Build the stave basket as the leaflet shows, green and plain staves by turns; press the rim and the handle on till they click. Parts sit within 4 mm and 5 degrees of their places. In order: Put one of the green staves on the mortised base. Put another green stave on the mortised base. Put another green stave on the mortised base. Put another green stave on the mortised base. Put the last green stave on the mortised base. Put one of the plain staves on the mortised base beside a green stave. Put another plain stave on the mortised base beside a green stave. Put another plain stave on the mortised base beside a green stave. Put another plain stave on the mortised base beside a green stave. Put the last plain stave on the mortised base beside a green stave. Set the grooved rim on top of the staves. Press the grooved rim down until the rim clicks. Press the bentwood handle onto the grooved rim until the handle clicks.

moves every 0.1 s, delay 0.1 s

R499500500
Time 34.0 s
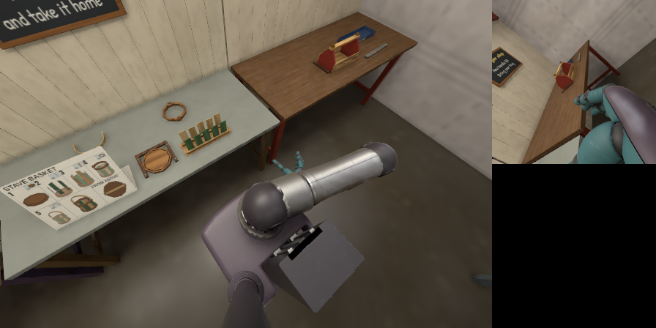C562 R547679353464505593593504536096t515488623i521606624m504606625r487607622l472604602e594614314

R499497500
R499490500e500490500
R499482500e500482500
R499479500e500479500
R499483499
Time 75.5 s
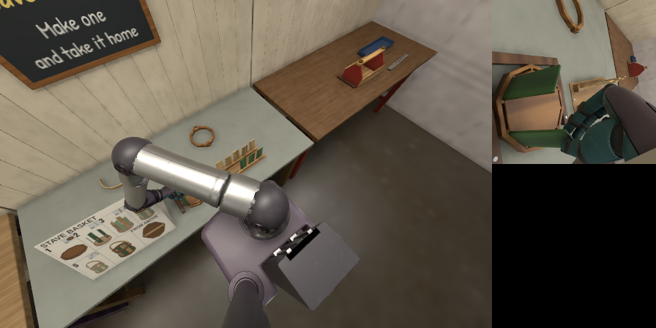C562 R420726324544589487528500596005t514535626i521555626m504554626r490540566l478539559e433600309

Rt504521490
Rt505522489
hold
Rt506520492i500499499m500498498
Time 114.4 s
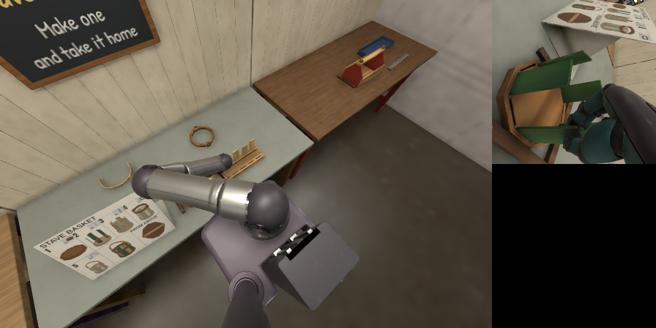C562 R440728349467588536420495440003t514538625i521555626m506556626r490540566l478539559e431626302

R502465501500505500500t500490499i500510499m500511499e495475492
R504461502500509500500t501487500i501512500m500512500e495471490
R508468505499514500500t501491500i502509500m500508500e497473495
R510479508499518500500i502504500m500503500
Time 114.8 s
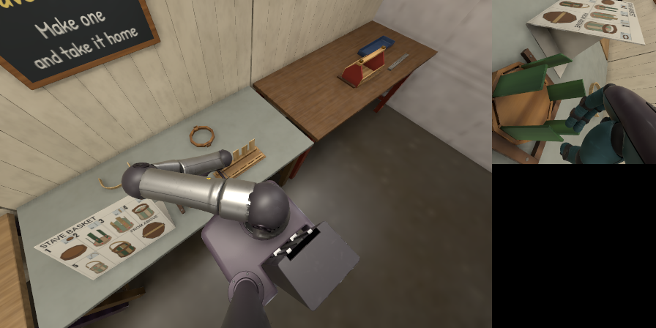C562 R441716350471588539415495448026t515526625i522567625m506568626r490540566l478539559e429617299

R511491511499520500500
R512496511500521499500i501500500
R512498511500521499500
R512499511499522499500
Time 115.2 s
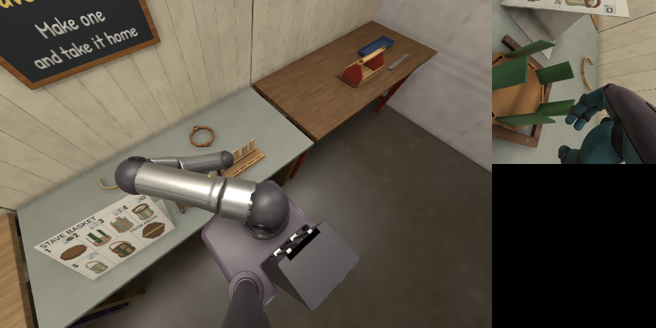C562 R444714353481588543405495469028t515525625i523568625m506568626r490540566l478539559e429612300

R512499511499522499500
R512499511499522499500
R512499511500521499500
R512499511500521500500e500489499
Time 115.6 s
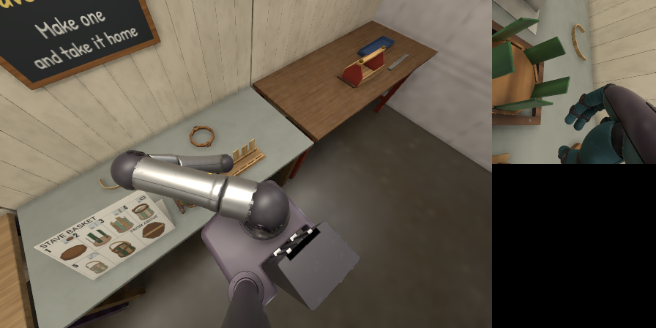C562 R449714358494589545400496496028t515525625i524568625m506568626r490540566l478539559e430606302

R512499511500521500500e500490498
R512499511499521499500e501490498
R512499512499522499500
R511499512499522499500
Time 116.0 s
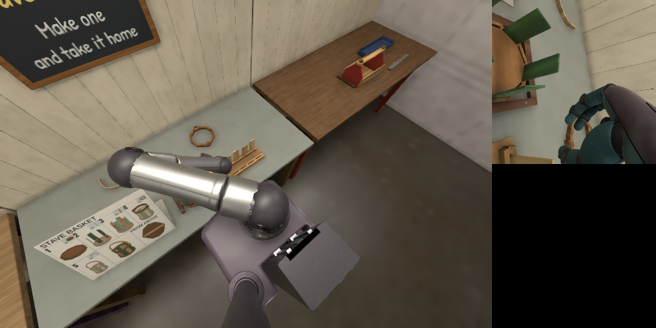C562 R453714362507589545402497522028t515525625i524568625m506568626r490540566l478539559e430603302

R512500512500522499500
R512499512500521499500
R512500512500521499500
R512499513500521499500
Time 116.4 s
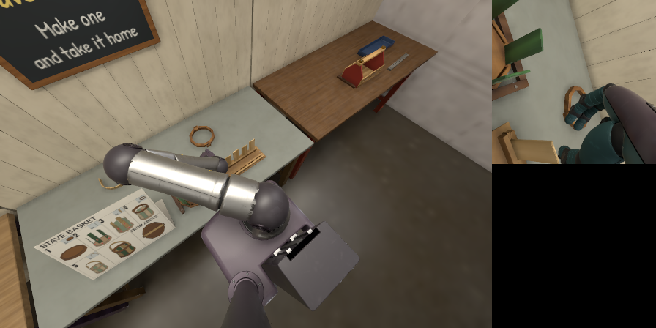C562 R457714366520589540412498547028t515525625i524568625m506568626r490540566l478539559e431598302

R511501513499521500500
R512504512499521500500
R511512511499520499500
R509520509500518499500
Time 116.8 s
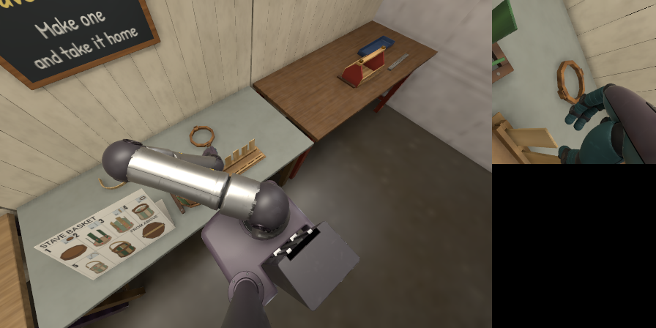C562 R461715371530590533427499569028t515525625i524568625m506568626r490540566l478539559e432596303

R506528505500513499500
R504531502500507500500
R502528500500503500500
R502521500e498523498
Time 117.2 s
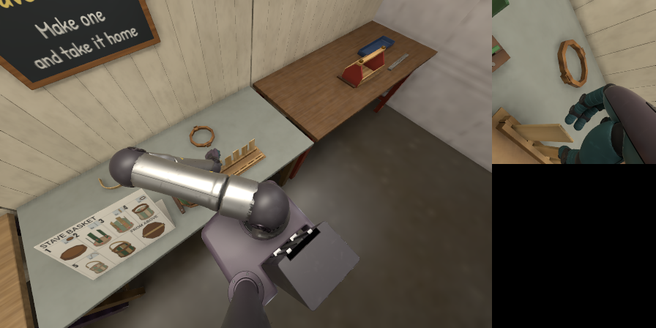C562 R464725372535590527438500579028t515525625i524568625m506568626r490540566l478539559e430604303

R501512500e498514496
R501505500
hold
hold
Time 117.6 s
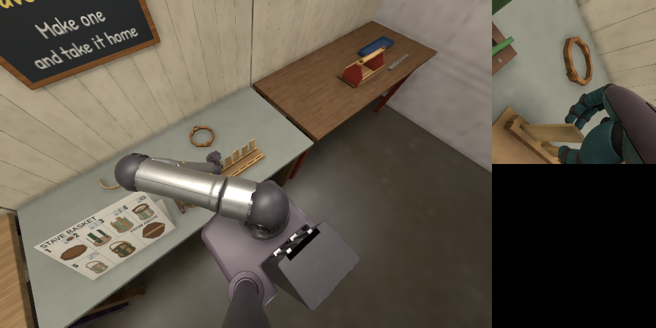C562 R463729372535589527439500579028t515525625i524568625m506568626r490540566l478539559e430610302

hold
Rt501514500i498491500m498489500
hold
Ri498491500m498488499
Ri499493499
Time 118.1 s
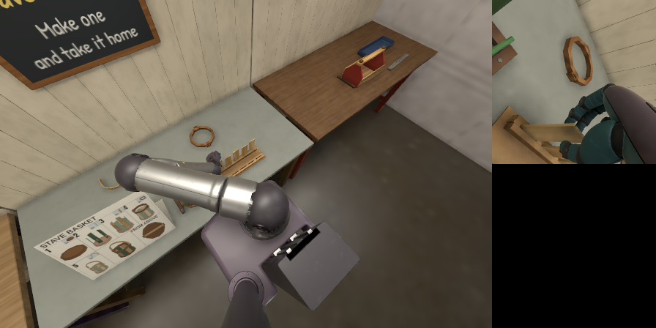C562 R463729372535589527439500579011t516535625i522562626m504560626r490540566l478539559e430610302

Ri499495500
hold
Rt500502499m501498499
Rt499503498i500497499m501497499
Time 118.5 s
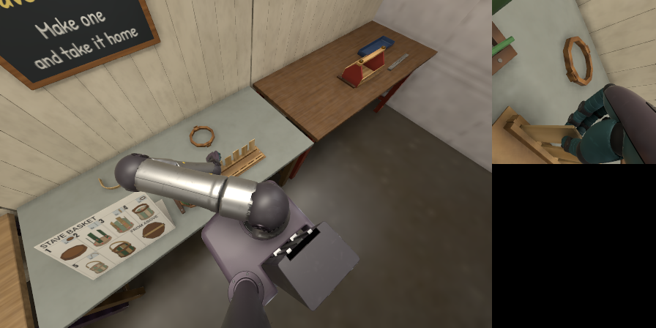C562 R463729372535589527439500579002t516538625i521555626m503555625r490540566l478539559e430610302

Rt499504498m502497499
Rt499505498i501496498m501497499
Rt499506498
hold
hold
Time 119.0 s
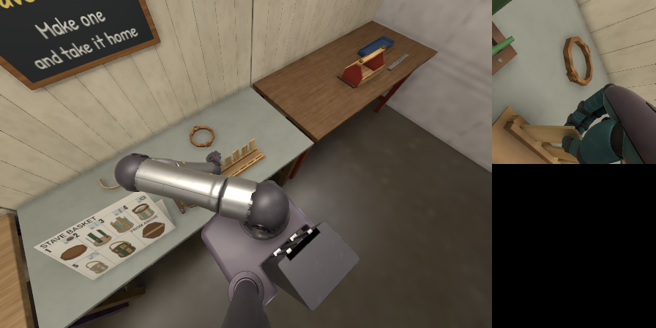C562 R463729372535589527439500579001t515538624i522554625m505554625r490540566l478539559e430610302

R501489500
R501476500500499500500
R501461500500496500500
R502451499500492501500
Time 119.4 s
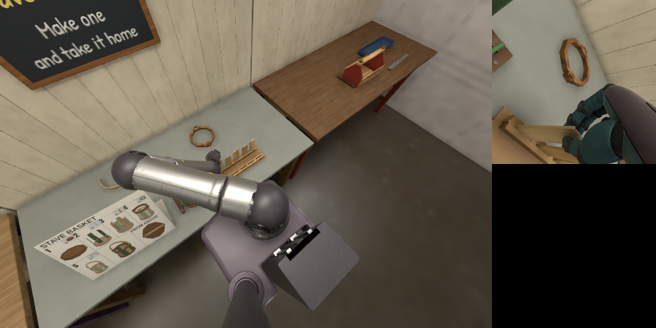C562 R463724372535589528438500578001t515538624i522554625m505554625r490540566l478539559e430607302

R503443499500487501500
R503439499500484501500
R502438498500482501500e522438505
R500441496500482501500e525440501
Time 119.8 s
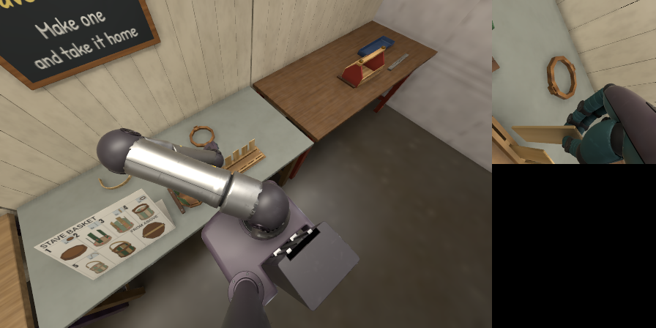C562 R463701372528590534424499565001t515538624i522554625m505554625r490540566l478539559e436582304

R492454488500480501500e521452494
R482470480500479501500e513466488
R472484473500478501500e506481483
R466492469500479501500e501488481
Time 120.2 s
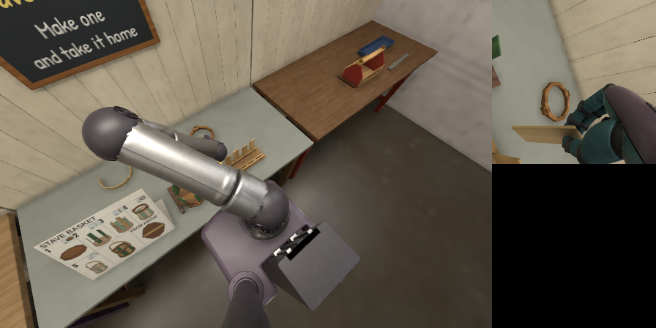C562 R457688366518590540410498544001t515538624i522554625m505554625r490540566l478539559e441568301

R464496467499479501500e500492481
R465497467499478501500e499494481
R465497467500478501500e500495482
R465497467500478501500e501495483
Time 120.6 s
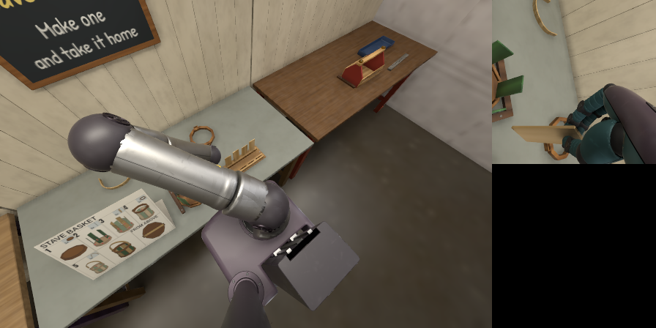C562 R445687356507590543402498522001t515538624i522554625m505554625r490540566l478539559e441566295

R464497467500478502500e501494484
R465497468500478502500e501495485
R465497468500478501500e502495486
R465497468500479501500e502495486
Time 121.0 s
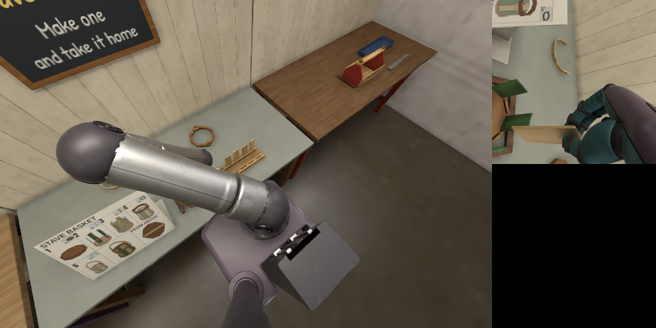C562 R431686345494590544400496494001t515538624i522554625m505554625r490540566l478539559e442564289

R464497468500479501500e502495488
R465497468499478501500e502496489
R464496468499478501500
R465498469500478501500
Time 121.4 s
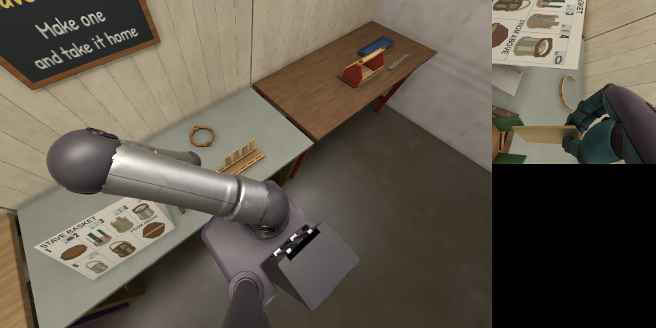C562 R417686333482590540405496468001t515538624i522554625m505554625r490540566l478539559e442562284

R468507471500480502500
R473518475500482502500
R483533484500487501500
R493543493500492501500e476544506
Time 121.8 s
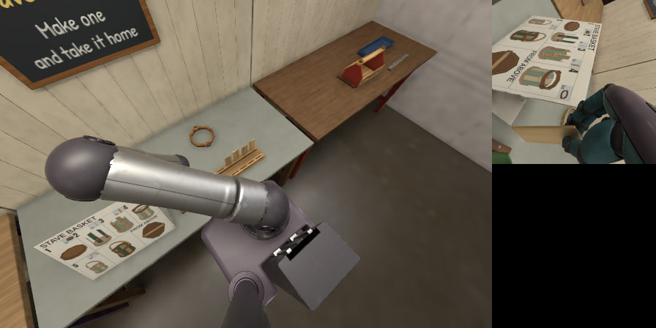C562 R405689323472589535416494446001t515538624i522554625m505554625r490540566l478539559e441564282

R500550498499496500500e476550509
R502552500500497501500e478552509
R502552500500497501500e482551511
R502550500e486550511
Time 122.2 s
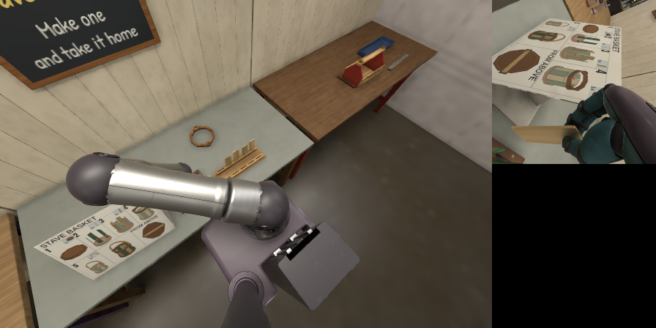C562 R404710322469589533420494440001t515538624i522554625m505554625r490540566l478539559e431586286

R502543500500498500500e491543510
R502534500e494534507
R502519500500499500500
hold
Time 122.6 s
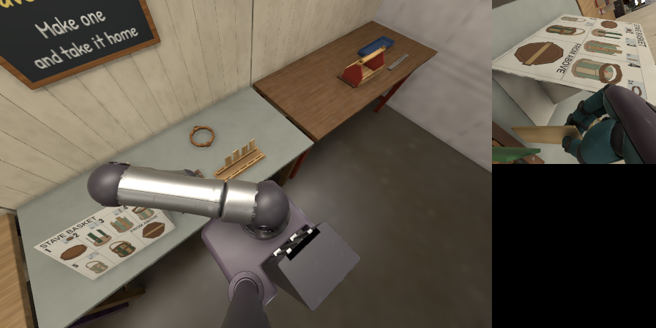C562 R404723322469589532421494439001t515538624i522554625m505554625r490540566l478539559e429598289

R501501499
hold
hold
R505500503502499501500
R509501507503499501500
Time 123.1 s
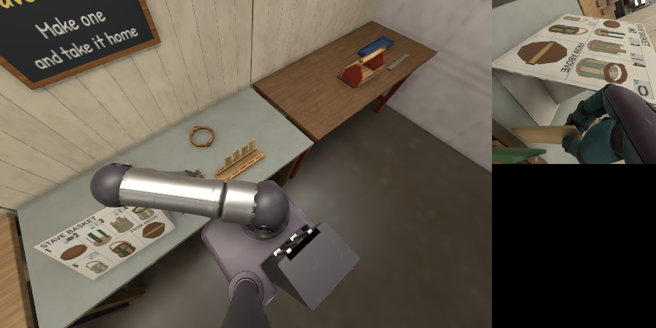C562 R404724322468589532421494439001t515538624i522554625m505554625r490540566l478539559e429599289

R513502509503499501500
R514502510503500501500
R514501509
R512501508501500500500
